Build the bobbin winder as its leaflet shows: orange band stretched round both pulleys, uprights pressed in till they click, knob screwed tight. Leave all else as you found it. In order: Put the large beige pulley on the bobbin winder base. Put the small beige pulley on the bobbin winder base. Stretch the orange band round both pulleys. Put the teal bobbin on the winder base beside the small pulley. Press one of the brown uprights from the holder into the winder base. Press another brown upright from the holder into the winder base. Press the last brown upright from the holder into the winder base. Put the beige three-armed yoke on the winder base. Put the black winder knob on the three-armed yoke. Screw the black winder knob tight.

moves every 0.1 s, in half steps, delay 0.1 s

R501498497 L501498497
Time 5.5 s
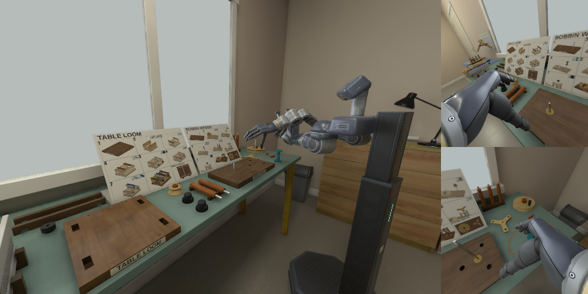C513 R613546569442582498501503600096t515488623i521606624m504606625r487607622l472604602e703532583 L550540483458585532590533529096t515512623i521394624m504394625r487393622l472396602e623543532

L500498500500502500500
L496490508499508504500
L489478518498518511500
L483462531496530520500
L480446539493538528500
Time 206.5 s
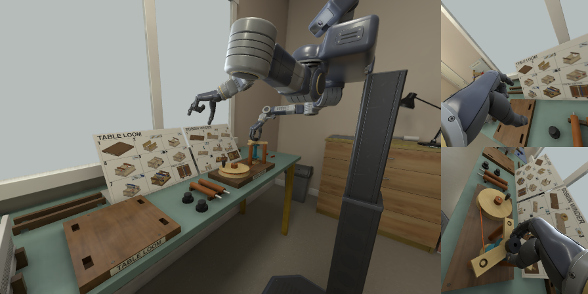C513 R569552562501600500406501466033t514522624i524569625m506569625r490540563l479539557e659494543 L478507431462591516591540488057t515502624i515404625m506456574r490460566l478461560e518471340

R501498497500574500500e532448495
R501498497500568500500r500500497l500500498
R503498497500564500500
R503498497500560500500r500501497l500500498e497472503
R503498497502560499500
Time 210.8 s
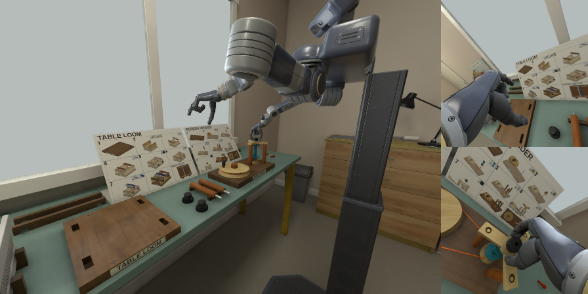C513 R569552562501600500417501556046t515516624i524577625m507577625r490540566l478539560e660465542 L478506431462591516591540488057t515502624i515404625m506456574r490460566l478461560e517471340

R501498502501452502500e523548500
R502500499500448500500e532594500
R501498497500440500500e526624495
R502498499500434500500e502624493
R502500499500428500500e471608495
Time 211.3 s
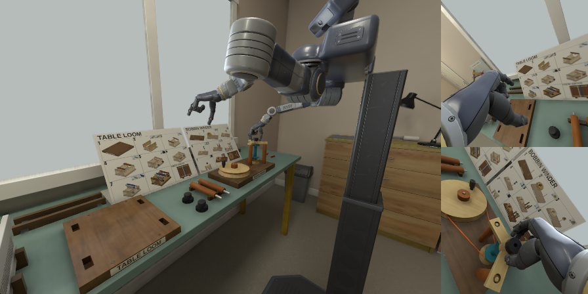C513 R569552562501600500401501516045t515516624i524577625m507577625r490540566l478539560e667483541 L478507431462591516591540488057t515502624i515404625m506456574r490460566l478461560e518471340

R502502499500414500500e442574503
R503502497502398499500
R501500497502390499500
R501498497500392500500e383472522
R501496497500406500500
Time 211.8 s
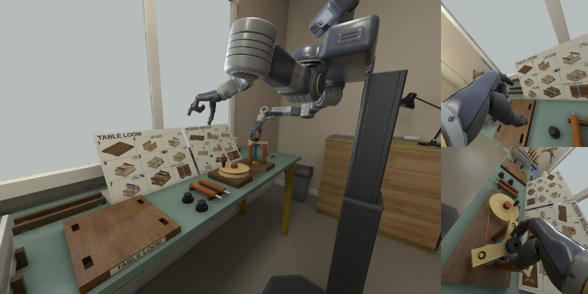C513 R569553562500600500428500431045t515516624i524577625m507577625r490540566l478539560e650499543 L478507431462591516591540488057t515502624i515404625m506456574r490460566l478461560e517471340

R501494497502428499500t500504500i500496500m500497501e413468505
R503496497502454499500t500505500i500495500m500496501
R504498499502476499500t500505500i500495500m500495500
R504500499502496499500t500499500i500495500m500494500
R504498499502514499500t500499500i500495500m500494500
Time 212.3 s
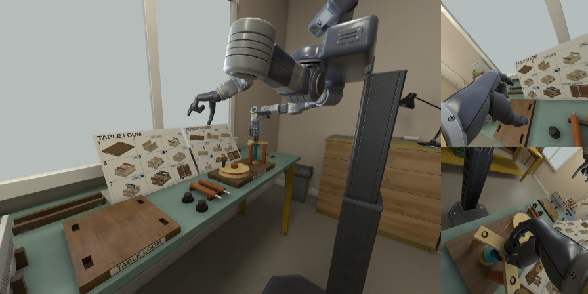C513 R569552562500600500479500402039t515519625i524572625m507573626r490540566l478539560e632493545 L478507431462591516591540488057t515502624i515404625m506456574r490460566l478461560e518471340

R504500499500538500500i500495500m500495500
R502500499500560500500t500501500i499499500m500499500
R503500501500584500500t501508499i499497499m499497498l501501499e589516495
R504500501500602500500t501515497i499494498m499494497r500500497l501500497
R504500501500606500500t502518496i499491498m499492497e604508481
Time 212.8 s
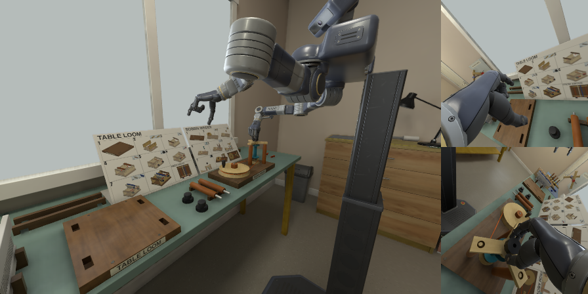C513 R568552562501600501439501421035t515519625i524569626m507569626r490540566l479539560e646496544 L478507431462591516591540488057t515502624i515404625m506456574r490460566l478461560e518471340

R504498499501604502500i499491498r500500497l501500497
R504498499501592502500t502516497i499490498m500490497r500500497l501501497e566466488
R501498497501578502500
R503498497500572500500r500500497l500500498
R503498497500568500500r500501497l500500498e508440504
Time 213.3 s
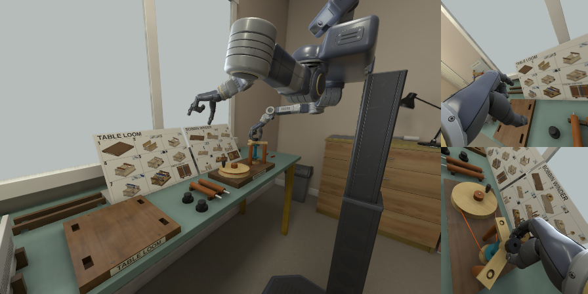C513 R569552562501600500400501493032t514521624i524568626m506569625r490540562l479540555e667491541 L478506431462591516591540488057t515502624i515404625m506456574r490460566l478461560e518471340

R503498497502562499500e490436508
R505498496502560499500t504517497r500501498l500501498
R505500496500560500500
R503500497499568498500i498490497r500501498l500501498e470508510
R502498495499576498500
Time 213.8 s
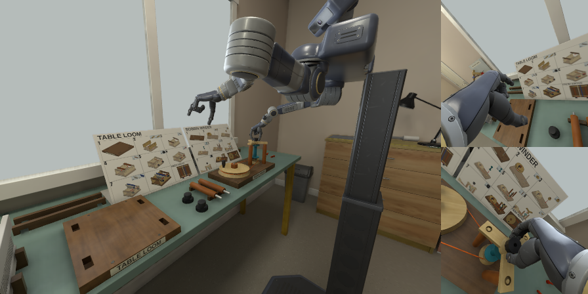C513 R569552563500600499418501557032t514522624i525568626m506569625r490541558l479540552e667480542 L478507431462591516591540488057t515502624i515404625m506456574r490460566l478461560e518471340

R502498495502582499500e442522516
R502500495502596499500t503515496i498489497r499501499l500501499e422520519
R502498495502608499500
R501498496501610497500e387526509
R501498496499610498500
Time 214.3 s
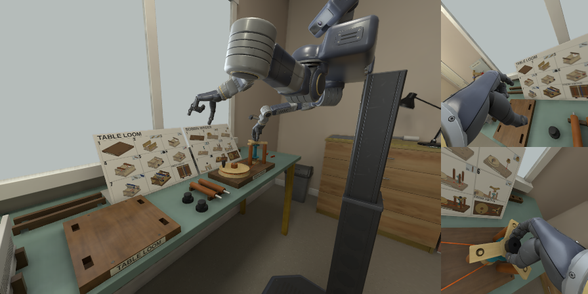C513 R569552563499600499489501599032t515521624i524568625m506569625r490542556l478542551e650487546 L478506431462591516591540488057t515502624i515404625m506456574r490460566l478461560e518471340

R501498496499612498500e396528492
R502498493499606498500e401498490
R500498494499588498500e418472490
R500498494499566498500e440466491
R500498494499542498500e461478492
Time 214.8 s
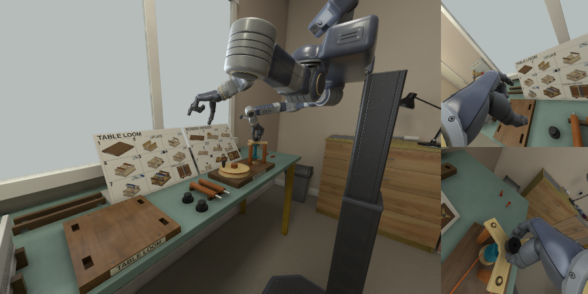C513 R569553563499600499572501570032t515521624i524568625m506568625r490542556l478542551e625488544 L478507431462591516591540488057t515502624i515404625m506456574r490460566l478461560e518471340

R499496496500522500500t501516497r500501500
Re489494498
R499498496500502500500
hold
hold
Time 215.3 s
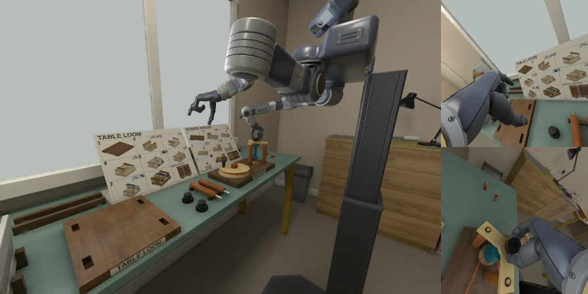C513 R569553563499600500588501547032t515521624i524568625m506568625r490543556l478542550e620485543 L478507431462591516591540488057t515502624i515404625m506456574r490460566l478461560e518471340

Rt501511498i499493498m500494498
Rt500502500i500498500m500498500
R499498496500502500500t500499500i500501500m500501500
Rt500497500i500502500m500502500
R499498496497492499500t500496500i500503500m500503500
R501498496497480499500t500495500i500506500m500506500r500499501l500500501
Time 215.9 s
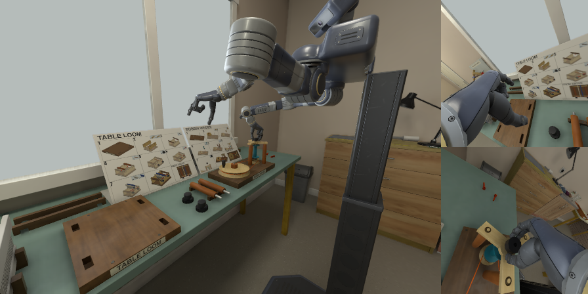C513 R569552562499600500589500546037t514519624i524571626m506571626r490543556l478542550e620485543 L478507431462591516591540488057t515502624i515404625m506456574r490460566l478461560e518471340

R501498497500460500500t500498500i499506499m500506499r500498504l500498504
R502498499501440502500i499505499r500499503l501497504e535480509
R504498501501416502500i499501500m500501500r500499506l501499504e555468513
R506500500500398500500r500499505l501500502
R504500501500392500500r500500504l500500502e583464507
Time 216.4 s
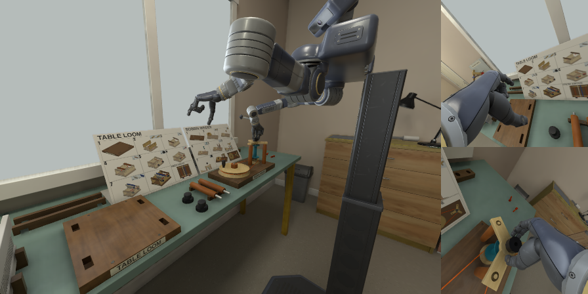C513 R568552562499600499558501582047t514516624i524578625m506578625r490541560l478539555e628480545 L478507431462591516591540488057t515502624i515404625m506456574r490460566l478461560e518471340

R503498501500392500500r500500502l500500502
R502498499500390500500r500500502e595470495
R501500497500392500500t501501500l500500502
R504498499501402502500r500500502e577476484
R504500499499410503500
